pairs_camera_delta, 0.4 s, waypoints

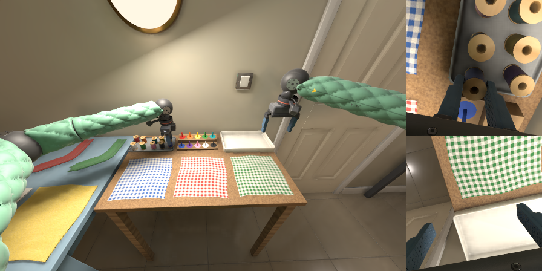R 334 -28 619, 0 81 58, -100 2 -3, 110. L -194 32 784, 0 81 58, -3 -58 81, 28. Base. Camera 532, 0 -81 -58

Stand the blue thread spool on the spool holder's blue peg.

R: position x=+0 y=+0 z=+0 | L: position x=+12 y=-33 z=-24 rotation rx=-0.1 ry=-0.3 rz=-0.5 grip=-6
